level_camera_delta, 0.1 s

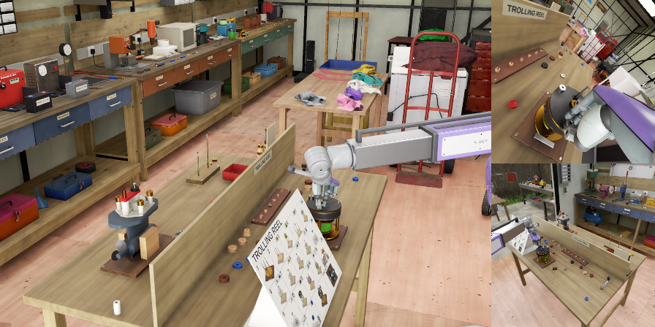R 247 762 1596, 0 100 1, 42 -1 91, 9, tips 14 34 121, 24 57 122, 6 58 122, -8 29 65, -17 31 56. Base. Camera 907, 0 36 93, 100 0 0

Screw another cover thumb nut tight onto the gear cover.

R500499500500499500491t502508497i499497499m500498499r499500499l501500501
